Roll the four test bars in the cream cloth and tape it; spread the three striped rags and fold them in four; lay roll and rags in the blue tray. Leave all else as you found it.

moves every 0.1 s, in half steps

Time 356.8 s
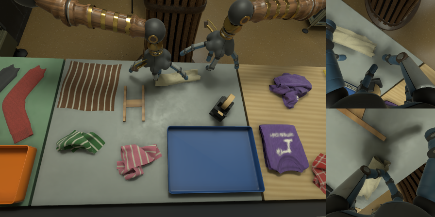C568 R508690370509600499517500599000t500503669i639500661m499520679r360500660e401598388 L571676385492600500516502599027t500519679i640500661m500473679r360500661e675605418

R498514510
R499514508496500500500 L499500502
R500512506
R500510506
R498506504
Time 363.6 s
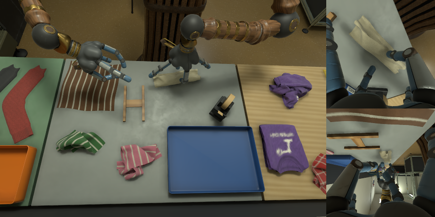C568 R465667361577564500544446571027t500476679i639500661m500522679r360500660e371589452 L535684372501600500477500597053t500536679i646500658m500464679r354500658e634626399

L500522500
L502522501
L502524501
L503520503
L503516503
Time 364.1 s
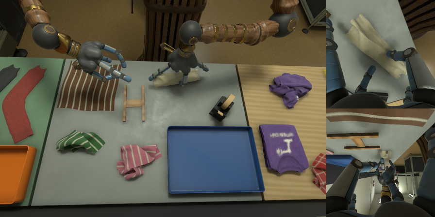C568 R465667361577564500544446571027t500476679i639500661m500522679r360500660e371589452 L535690372501600500477500597053t500536679i646500658m500464679r354500658e635627401

L502508501
hold
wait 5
L504498502
hold
hold
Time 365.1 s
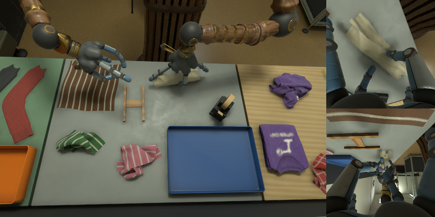C568 R465667361577564500544446571027t500476679i639500661m500522679r360500660e371589452 L535691371500600500477501597053t500536679i646500658m500464679r354500658e635628401

L501500503
hold
L501504503
L501508503
L503512503
L503514503
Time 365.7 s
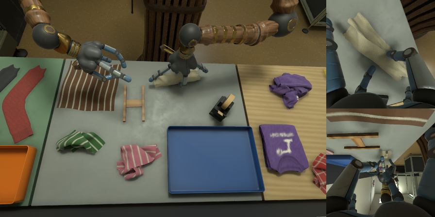C568 R465667361577564500544446571027t500476679i639500661m500522679r360500660e371589452 L535693372501600500477500597053t500536679i646500658m500464679r354500658e635628402

L501516503
L501516503
L501512503
L503508503
hold
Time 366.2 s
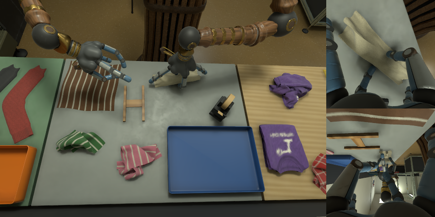C568 R465667361577564500544446571027t500476679i639500661m500522679r360500660e371589452 L535697372500600500477500597053t500536679i646500658m500464679r354500658e635628402

hold
Lt500501500
hold
Lt500498500m500503500
L501500503t500496500m500505500
L500500504t500496500m500505500e498496495
L500500506t500496500m500505500e498498495
L501500509t500496501m500505500e499500497
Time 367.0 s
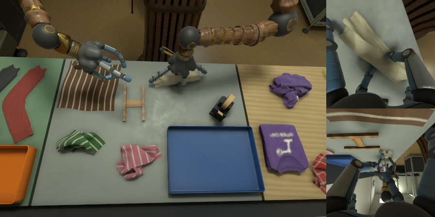C568 R465667361577564500544446571027t500476679i639500661m500522679r360500660e371589452 L535697372500600500477500597044t500531678i646500658m500468679r354500658e635628402

L501500509t500496501m500506500
L501500509t500496500m500507499
L499502508t500495500m500507499
L500502506t500494500m500503499
Lt500497500
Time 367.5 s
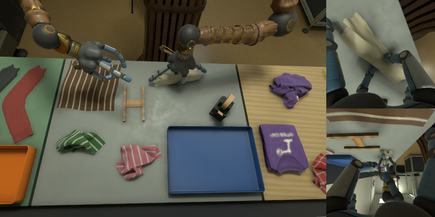C568 R466667361577564500544446571027t500476679i639500661m500522679r360500660e371589452 L535697374500600499477501597037t500527680i646500658m499470681r354500658e635628402

Lt500495497i499500501m501511495r501500501
Lt500492495i493500506m500518492r507500506
Lt500488494m500522490
Li492500506r508500506
Lt500489495i492500506r508500506
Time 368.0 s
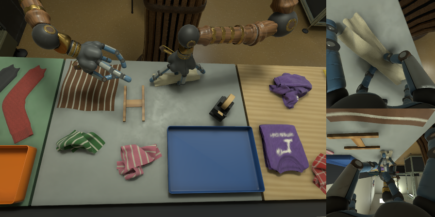C568 R465667361577564500544446571027t500476679i639500661m500522679r360500660e371589452 L535697374500600499477501597035t500525679i639500663m499470680r361500663e635628402

Li492500506r508500506
Li492500505r508500505
Li492500505r508500505
Li492500505r508500505
Li492500505r508500505
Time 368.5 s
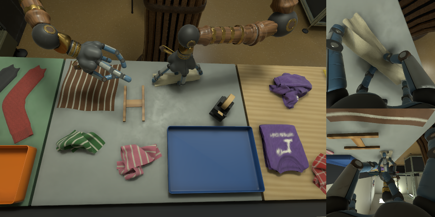C568 R465667361577564500544446571027t500476679i639500661m500522679r360500660e371589452 L535697374500600500477501597035t500525679i627500672m499470680r373500672e635628402

Li492500504r508500504
hold
Li496500502r504500502
Li496500502r504500502
Li497500501
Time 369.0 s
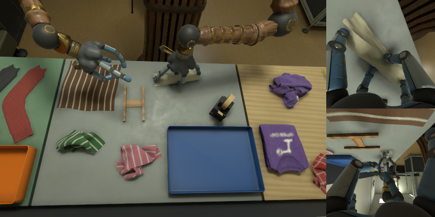C568 R465667361577564500544446571027t500476679i639500661m500522679r360500660e371589452 L535697374500600500477501597035t500524679i617500677m499470680r383500677e635628402

hold
Lr501500500
hold
hold
hold
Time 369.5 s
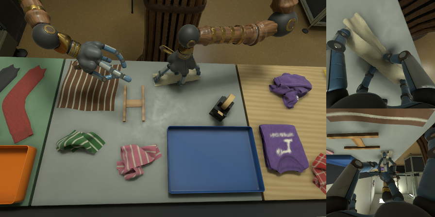C568 R465667361577564500544446571027t500476679i639500661m500522679r360500660e371589452 L535697374500600500477501597034t500524679i616500677m499470680r385500677e635628402

hold
Lm501521491
hold
hold
hold
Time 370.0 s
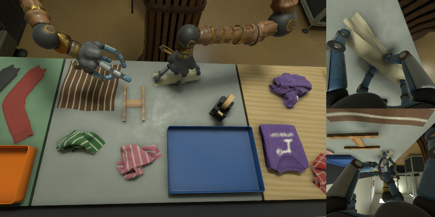C568 R465667361577564500544446571027t500476679i639500661m500522679r360500660e371589452 L535697374500600500477501597034t500524678i616500677m499470681r385500677e635628402

hold
hold
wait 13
Lt500496500i502500498m501497500r498500498
Li504500498m501503500r497500498
Li506500497r495500497
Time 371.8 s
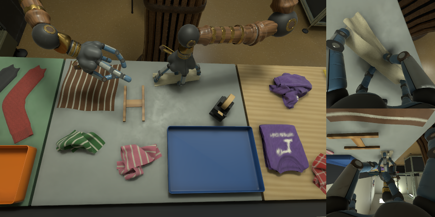C568 R465667361577564500544446571027t500476679i639500661m500522679r360500660e371589452 L535697374500600500477501597036t500524679i617500676m500468681r383500676e635628402

Lt500496500i507500497r493500497
Li505500497r493500497
Lt500496500i504500498r495500497
Lt500496500i503500498m500505499r497500498
Li504500497m501504499r497500498
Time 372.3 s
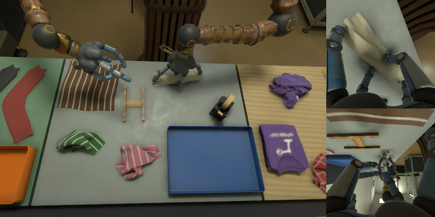C568 R465667361577564500544446571027t500476679i639500661m500522679r360500660e371589452 L535696374500600500477501597036t500523682i625500672m500467682r375500672e635628402

Lt500496500r496500497
Lt500496500i504500497m501504500r496500497
Lt500496500i505500497r496500497
Lt500495500i505500497r495500497
Lt500494498i505500497m500504499r495500497
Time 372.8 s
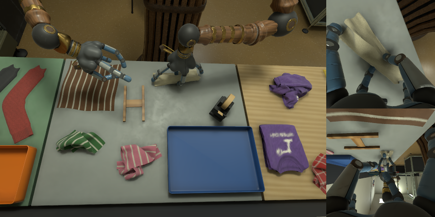C568 R465667361577564500544446571027t500476679i639500661m500522679r360500660e371589451 L535696374500600500477500597036t500522683i631500668m500466683r370500668e635628402

L504506502t500492497i504500497r495500497
L504504502t500492497m500504500r497500497
L504498500i503500497r497500498
L503492499t500492497i504500497m500505499r497500497
L503490499t500491497i504500497m500505499r496500497
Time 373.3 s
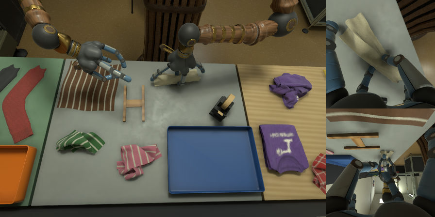C568 R466667361577564500544446571027t500476679i639500661m500522679r360500660e371589452 L535695374500600500477500597033t500517682i637500663m501464685r363500663e635628402

L502490501t500492497i504500497r497500497
Lm500503500r497500498
L501498503
Lr499500499
Lm501501500
hold
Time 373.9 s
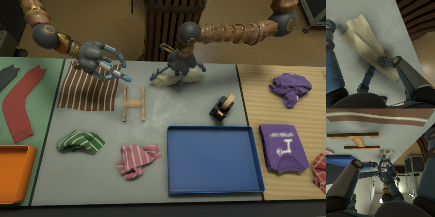C568 R465667361577564500544446571027t500476679i639500661m500522679r360500660e371589452 L535694374500600500477501597023t500510679i640500661m501468685r360500661e635628402

hold
Lm500502500
Lm499497500
Lm499503500
Lm498503500
Lm499503500
Lm499503500
Lm499503500
hold
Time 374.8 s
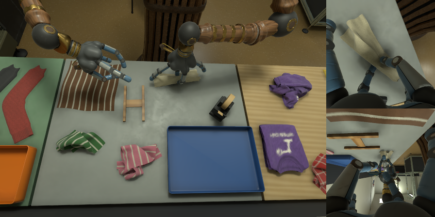C568 R465667361577564500544446571027t500476679i639500661m500522679r360500660e371589452 L535694374500600499477501597021t500510679i640500661m500469686r360500661e635628402

hold
hold
hold
L502496501
L502492501
L503490499500502500500m499501500
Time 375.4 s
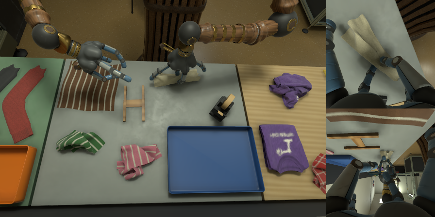C568 R465667361577564500544446571027t500476679i639500661m500522679r360500660e371589452 L535693374500600499477501597020t500510679i640500661m499471685r360500661e635628402

L503486499500504500500
L503484499
L503486499500502500500
L501488498500502500500
L500490500500502500500
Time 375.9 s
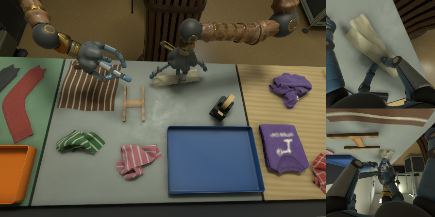C568 R465667361577564500544446571027t500476679i639500661m500522679r360500660e371589452 L535689373501600500480500598019t500510679i640500661m499471685r360500661e635627400

hold
hold
hold
L504500502t500507500i506500497m501512494r494500497
L504498500t500513500m501507494
L503498499t500515499m501498494
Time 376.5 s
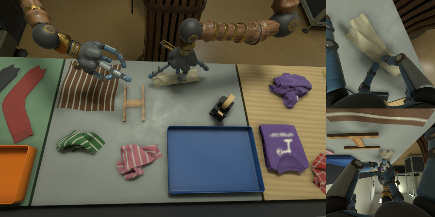C568 R465667361577564500544446571027t500476679i639500661m500522679r360500660e371589452 L535689373501600500480500598020t500519679i646500657m500479680r354500657e635627400

L503498499t500517500m501487498
L503498499500498500500t500513500m500487500
hold
L503500499
L503500499500498500500
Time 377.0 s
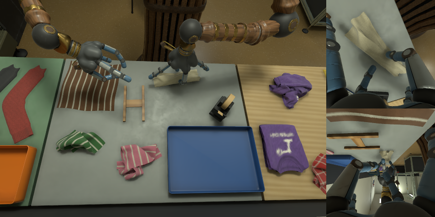C568 R465667361577564500544446571027t500476679i639500661m500522679r360500660e371589452 L535689372501600500479500598049t500534679i646500658m500466679r354500658e635627400

L504502502
L504504502
L502510501
L501514503
L501518503
